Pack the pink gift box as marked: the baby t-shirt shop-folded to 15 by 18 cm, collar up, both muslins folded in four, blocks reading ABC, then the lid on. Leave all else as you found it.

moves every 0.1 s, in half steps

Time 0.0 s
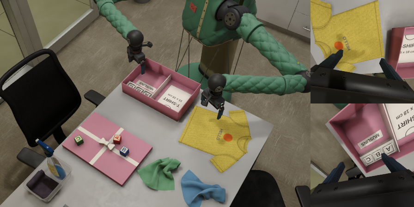C552 R474852593500600500561500421110e420811707 L572853517500600500439500579110e692823544

R500498502 L502496504
B500502502
B502508506
R502496502 B504516511
L506502498 B505524516
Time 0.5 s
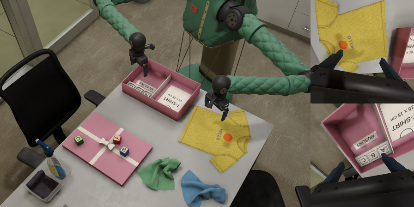C552 R479852586500600500563500422110e421811700 L579852512500600500437500578110e697823543

B506531522
B507537525
B508543530
B508545532
B509548534
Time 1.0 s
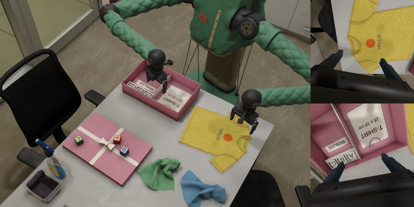C552 R505852554500600500571500430110e434811663 L612853491500600501429500570110e725823535

B509550535
B509549535
B509547534
B508544531
B508541528
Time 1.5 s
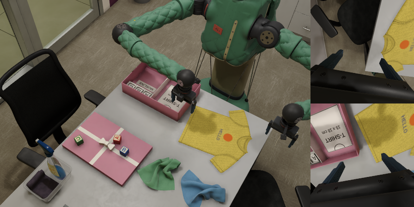C552 R539852521500600500579500439110e455811620 L653853472500600501421500561110e760823530

B507534524
B505527520
B504520514
B503512508
hold
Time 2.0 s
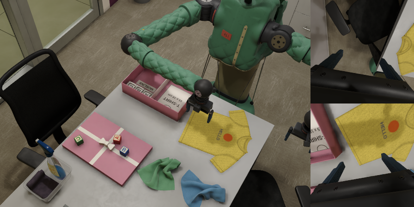C552 R555852507500600500583500444110e468811599 L672853465500600501417500556110e777824528

hold
hold
hold
hold
hold
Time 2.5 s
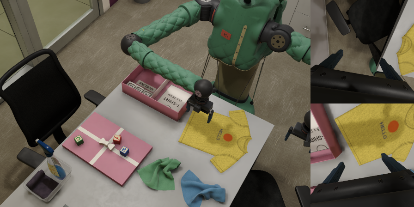C552 R555852507500600500583500444110e469811598 L672853465500600501417500556110e778823529

hold
hold
hold
hold
R500498502500502500500 L498498504500502500500
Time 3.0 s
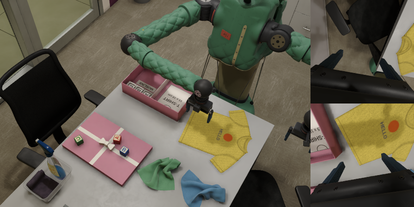C552 R555852508500600500582500443110e468811599 L672853465500600501418500557110e778823529

R498498502500506500495 L492498504500506500495
R494498500500512500500 L482496507500512500500e473550477
R492496500500518500489 L474496507500518500492e473542475
R492496500500524500500 L462498508500524500500e460544466
R490498500498528500494 L454498508500528500494e456546462
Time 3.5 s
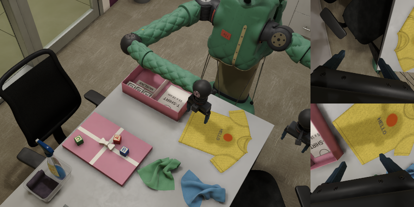C552 R553852507500600500572500431093e468811599 L664853466500600501428499569093e773831524

R490500498498530500500 L450498508498530500500e454540462
R490500498500530500494 L452498510498530500494e458534466
R490500498500530500500 L452500510500530500500e458526466
R490500500500530500495 L450502508500530500494e454522464
R488500501500530500500 L450500508500530500500e456516466
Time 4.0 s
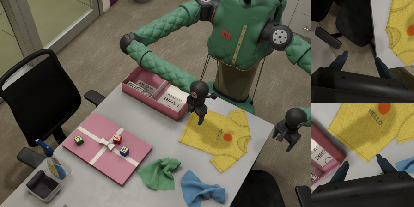C552 R550853506500600500549500413082e467811600 L651854468500600500451500587081e762837515

R488502499500532500493 L450502510500532500494e460508468
R490504498498532500500 L448504508500532502500e458508468
R490506498498530500495 L450504508500530502494e459508470
R488506499500530500500 L450504508500530500500e459504470
R488506499500530500493 L450506508500530500494e457502470
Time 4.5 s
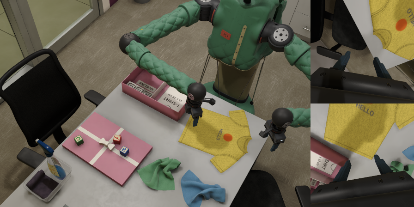C552 R547855505500600500521500402063e466811601 L637856469501600501479500598063e753837507

R490508498500532500500 L450508508500532502500e455512472
R490510498500532500494 L450510508498532502494e457514474
R490512498498530500500 L450512508498530500500e455512474
R488514501498530500494 L450514510500530500494e453510474
R488518501500530500500 L450516510500530500500e455514476
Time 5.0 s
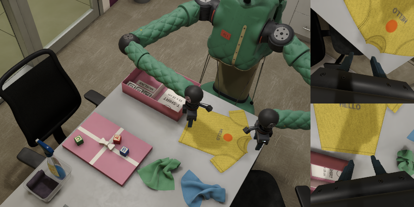C552 R544860504500600500492500400051e465813602 L623860471500600500508500600051e742838501

R490522498500530500495 L452520508500530500494e453522478
R490528498500532500500 L450526508500532500500
R488534499500530500495 L450532508500530502496
R490542498498528500500 L454542508498528502500
R492546500498522500500 L464546508498522500500
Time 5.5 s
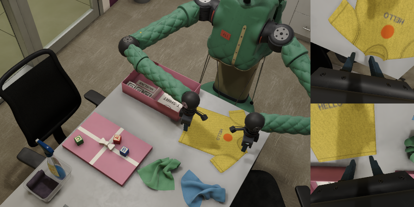C552 R541870503500600500464500407041e465818603 L611870473500600500536500593041e732844497

R494552500500514500500 L476552505500516500500
R498554500500508500500 L486552503500508500500
R500548502 L494548504
R500536502 L498536504
R500524504 L500524502
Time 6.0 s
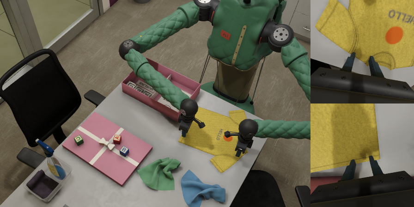C552 R541883503500600500460500409041e465826604 L608883473500600500541500591041e730849497

R500512504 L500512502
R498504502 L500504502
R500500502
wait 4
L498494504
R498494504 L498492504
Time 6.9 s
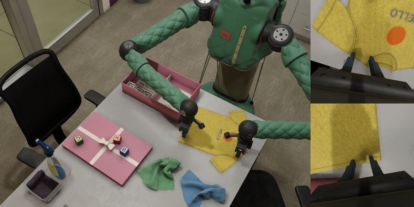C552 R541885503500600500460500408041e465827604 L608885473500600500541500591041e730850497

L500494504
hold
hold
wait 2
R500500502 L500500502
R500502502 L500502502
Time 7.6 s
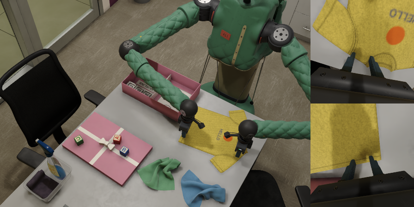C552 R541884503500600500460500408041e465827604 L608885473500600500541500591041e730850497

R500504502 L498502502
R500504504 L498502502
R500502504 L500502504
R500502502 L500502504
R500504502 L500502502
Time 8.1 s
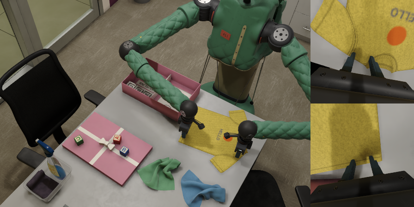C552 R541886503500600500460500408041e465828604 L608886473500600500541500591041e730851498

R500504502 L500504502
R500502502 L500504502
R500502502 L500502502
R500504504 L500502502
R500502504500500500497 L500500502500500500497
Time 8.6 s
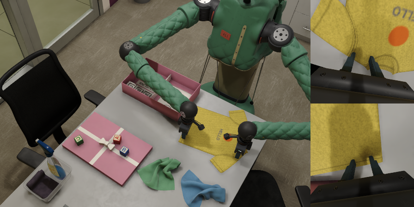C552 R541888503500600500460500408041e465829604 L608888473500600500541500591041e730851498

R500500502500502500496
R500498502500500500509
hold
L498498504
hold
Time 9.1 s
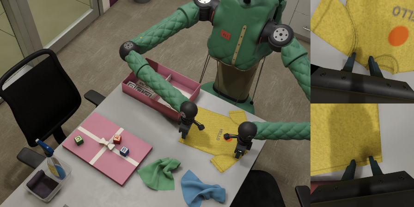C552 R541888503500600500460500408040e465829604 L608888473500600500541500591038e730851498

hold
L500498502500500500503
hold
hold
L500498502498500500497
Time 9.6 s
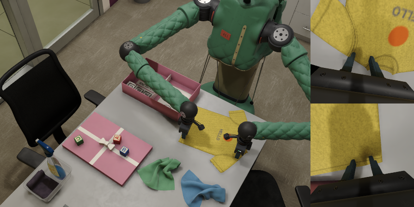C552 R541888503500600500460500408040e465829604 L608888473500600500541500591041e730851498

R500500502
L500500502
R500502502
hold
L500502502
hold
L500502502500500500503
hold
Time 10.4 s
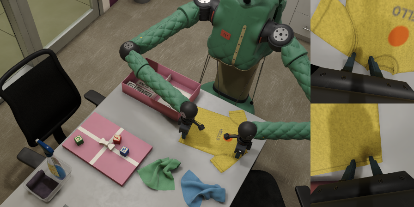C552 R541888503500600500460500409040e465829604 L608888473500600500541500591041e730851498

R500504502500500500494 L500502502500500500497
hold
R498502502
hold
R500502504500500500496 L498502502500500500494
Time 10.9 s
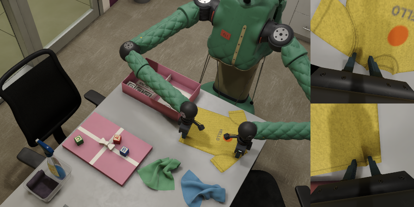C552 R541888503500600500460500408030e465829604 L608888473500600500541500591030e730851498

hold
hold
hold
R500502502500500498495 L500502502498500500496
hold
L500500502
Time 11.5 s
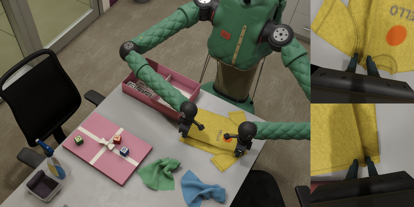C552 R541888503500600500460500409025e465829604 L608888473500600500541500591026e730851498

R500504502
R498504502500500500496 L500502502500500500495
hold
R500502504
hold
R500504502500500500495 L500502502500500500495
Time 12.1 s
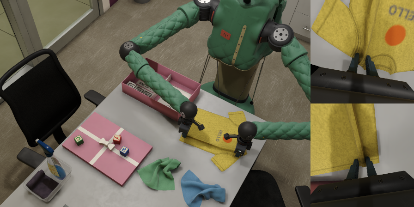C552 R541888503500600500460500409017e465829604 L608888473500600500541500591017e730851498

hold
R500502504
hold
R498504502500500500495 L500502502500500498495
hold
R500502504 L498500502
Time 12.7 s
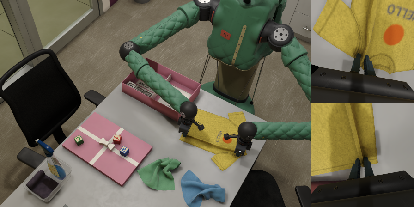C552 R541888503500600500460500409012e465829604 L608888473500600500541499591012e730851498

hold
R500502502500500500494 L500502502498500500494
R500504502500500500494 L500502502498500500494
L500502502500500500500
R500502504
hold
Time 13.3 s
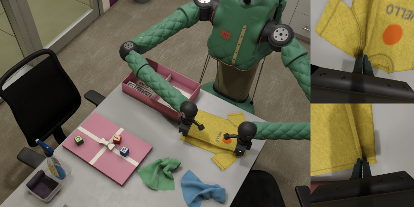C552 R541888503500600500460500409005e465829604 L608888473500600500541500591004e730851498

hold
hold
R500504502
hold
hold
hold
R500502504
hold
hold
hold
R500504502
hold
hold
hold
R498502502
hold
hold
R500504504
hold
R500502504
hold
hold
hold
hold
R500504502
hold
hold
R500502504
hold
hold
hold
R500504502
hold
hold
R500502502
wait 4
R500504504
hold
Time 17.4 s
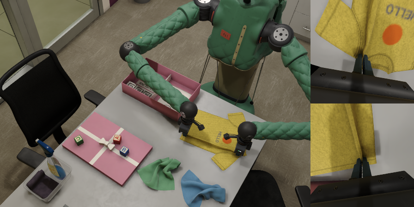C552 R541888503500600500460500409005e465829604 L608888473500600500541500591004e730851498

R500502502
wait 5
R500504504
hold
hold
hold
R500500504 L500498504
R500494504 L500494504
R500484506 L502484504
R500474508 L502472506
R500464510 L504462510
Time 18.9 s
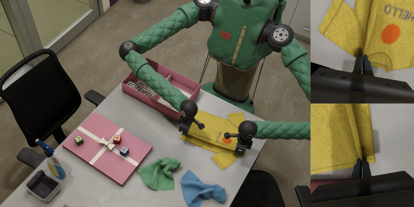C552 R541885503500600500460500409004e465828604 L608885474500600500541500591004e730850498

R503458512 L505458512
R505454514 L507454514
R505454514 L507454514
R505456518 L507456516
R505458520 L507456520
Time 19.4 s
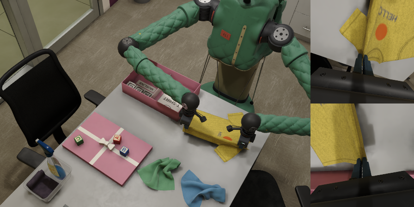C552 R542874507500600500460500409004e463822606 L610874477500600500541500591004e731847497

R507458520 L507456522
R509458522 L507458522e504472494
R509460524 L509460524e508460494
R511460525 L511460524e504472496
R511462527 L511462527e502484498
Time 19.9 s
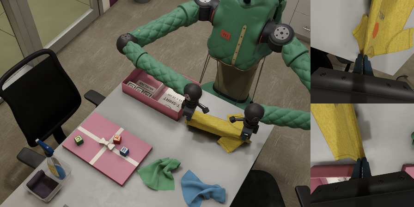C552 R545863512500600500460500409004e462817607 L612863483500600500541500591004e734839496

R511464529 L511464529
R513466531 L512464531
R514468533 L514468533e506478500
R514470533 L514470533e516470501
R512474531 L514472533e510476502
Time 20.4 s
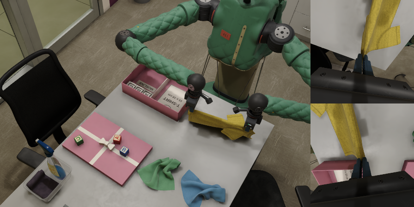C552 R548855520500600500460500409004e460813610 L616855491500600500541500591004e737832497

R511478529 L511476529
R509482526 L509484526
R507488518 L507488518
R502492510 L504490510
R502496506 L500494506
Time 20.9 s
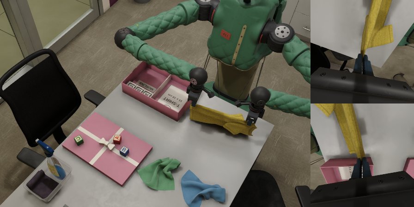C552 R551851525500600500460500409004e459811611 L618851496500600500541500591004e739830498

hold
R500498504
hold
hold
hold
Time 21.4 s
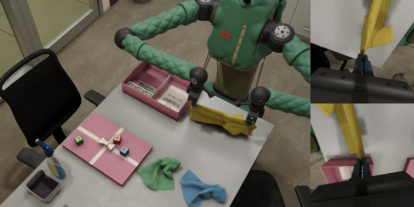C552 R551851526500600500460500409004e459811611 L618851496500600500541500591004e739830498

hold
hold
R498494502 L500494500
R498490500 L498490498
R498486498500502500500 L496484496500502500500
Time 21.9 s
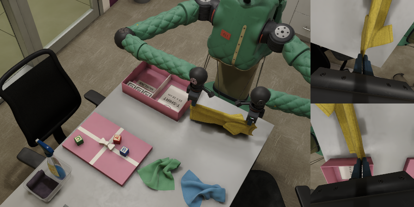C552 R551851525500600500460500409004e459811611 L618851496500600500541500591004e739830498

R496480494 L496480492
R494474490498502500500 L493474486500502500500
R493470488498504500500 L491468482e483482489
R493464486 L487462479498504500500e481470487
R491460484500502500500 L487460475e479476487
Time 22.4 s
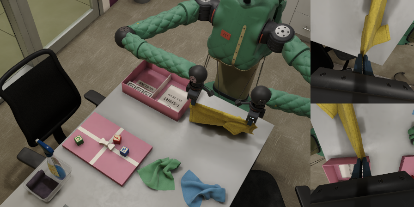C552 R549844522500600500457500410004e460807610 L616844491500600500543500590004e736825495

R489460480500504500500 L485460473500504500500e479472487
R487460479500504500500 L485460469500504500500e479468487
R487460479500504500500 L483460469500504500500e479466487
R487460479500504500500e509496486 L482460467500504500500e475466487
R487464479500504502500e511482485 L480462467498504500500e471474485
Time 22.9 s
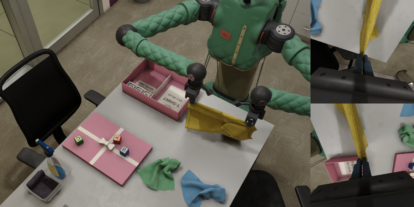C552 R546834516500600500454500411004e462802607 L612834482500600501546499589004e731816493

R487466477500504502500e513476485 L480464467498504500500e471472487
R485468475498506500500e514466489 L480468465500504500500e473470485
R483468473e512454493 L478466463500504500500e467476488
R483468475500504500500e514464489 L478468465498504500500e463486486
R483470473500504500500e515482483 L478470465498504500500e465480488
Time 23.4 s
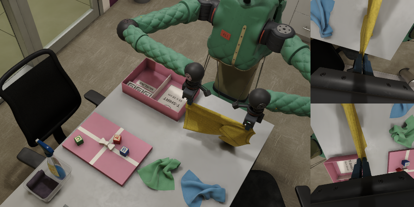C552 R542826508500600500450500413004e465791606 L606826471500600500550500587004e725808490

R483470471498504500500 L476470463498504500500e469472489
R483472473498504500500 L476472461500504500500e461474488
R483472473500504500500 L476472461500504500500e463486488
R481474471500504500500 L476474463498504500500e459480488
R481476471500504500500 L476478463498504500500e466472492
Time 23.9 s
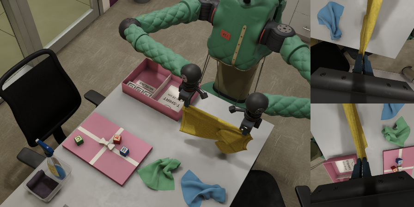C552 R537819499500600500447500415004e468787603 L600819460500600501553499585004e717800487

R483478473498504502500 L476476463498504500500e464474492
R485482475498504502500 L478478467498504500500
R485484479500504500500 L481482471500504500500
R487486483 L483486477
R489488486498502500500 L487490485498502500500
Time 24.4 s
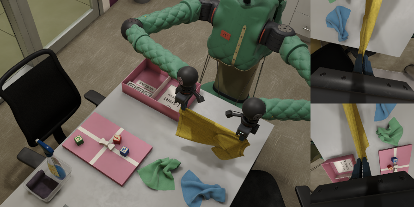C552 R533815492500600500444500417004e471785600 L594815450500600501556499583004e710796486

R494492492 L492492490
R496494498 L496492496
L498494500
hold
hold
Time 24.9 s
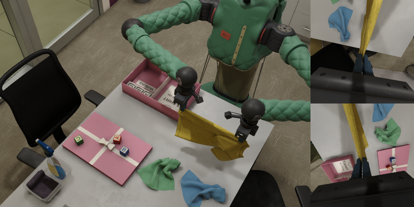C552 R532814490500600500444500417004e472785599 L593814448500600500556500583004e708796485

hold
hold
hold
hold
hold
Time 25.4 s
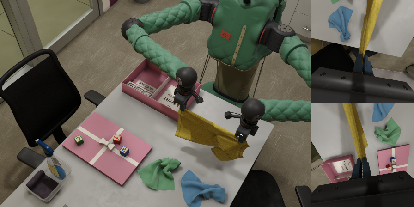C552 R532814490500600500444500417004e472785599 L593814448500600500556500583004e708796485

hold
hold
hold
hold
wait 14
R502498504 L500498506
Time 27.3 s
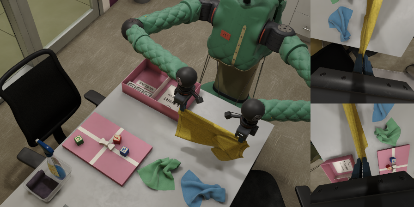C552 R532814490500600500444500417004e472785599 L593814448500600500556500583004e708796485

R502500506 L502500508
R505502512 L504502510
R509506516 L507504514
R511510518 L511508520
R513512521 L513512523
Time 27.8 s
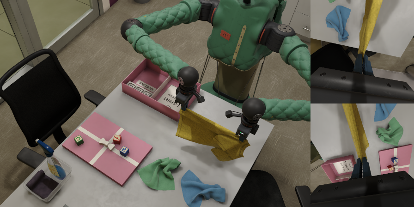C552 R534817493500600499444499417004e471786600 L595817452500600500556500583004e711797486

R515514525 L515514525
R515516525 L515516525
R515518525 L515516525
R515520525 L515518527
R515520525 L515518527e512506503
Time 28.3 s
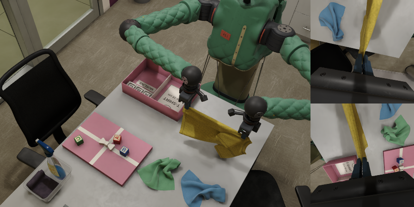C552 R538822499500600499444499417004e468789602 L599822458500600500556500583004e717800487

R515518527 L515518525
R515518527 L517518525
R515518525 L515518525
R515520525 L513518525
R515522525502500500500 L515520525
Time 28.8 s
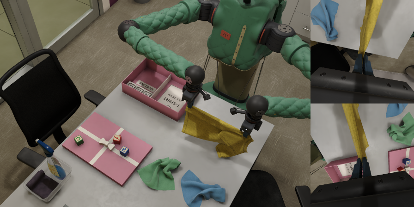C552 R543828506500600499444499417004e466792604 L604828464500600500556500583004e723802490

R513520525 L515520525
R515520525 L515520525
R515520525 L515518525
R515520525 L515518525
R515520525 L513520525
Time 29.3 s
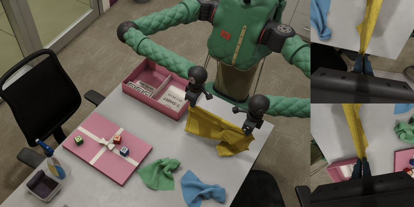C552 R547835512500600500444500417004e465795606 L608835470500600500556500583004e729805492

R515520525 L515520525
R515520525 L515520525
R513520525 L515518525
R513520525 L515518525
R515518525 L515520525
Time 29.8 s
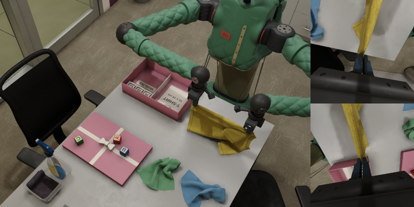C552 R551841518500600500444500417004e463798607 L612841477500600500556500583004e734807494

R517518525e500510498 L515520525
R517520525 L515518525
R515520527 L515518525e514502507
R515520527 L515518525e516504507
R515518525 L515516525
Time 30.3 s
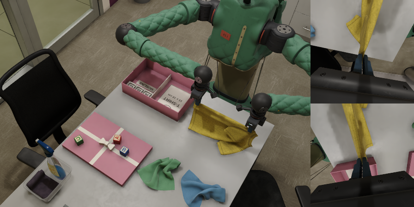C552 R556847524500600500444500417004e462801608 L616847483500600500556500583004e740809497

R515518525 L515520527
R515522527 L515522527
R515518525 L515518525
R513516523 L515516523
R513514523 L513514521
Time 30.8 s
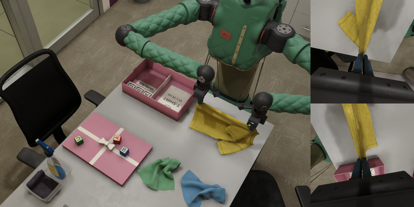C552 R560853530500600500444500417004e461803609 L621853489500600500556500583004e745811500

R511512520 L511510518
R509510516 L507508516
R504506510 L505506512
R502502506 L502502508
hold
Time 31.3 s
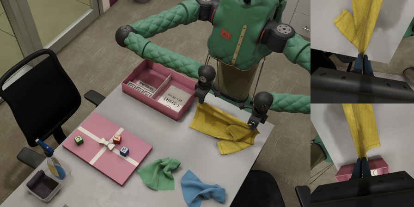C552 R562855533500600500444500417004e461805609 L622856492500600500556500583004e747812501

R500498504
hold
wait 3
R498496500 L500496500
R496498498 L498496498
R492498494 L494496494502500500500
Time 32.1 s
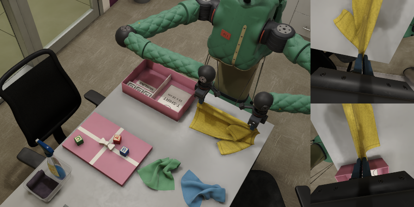C552 R561855533500600500444500417004e461805609 L622855491500600500556500583004e747812501

R489498488500500498500 L490498490
R485496483502500498500 L487498485502500498500
R483498481504500498500 L485496481502500498500
R483498479504500496500 L485496479504500498500
R483498481504498496500 L487496481504498496500
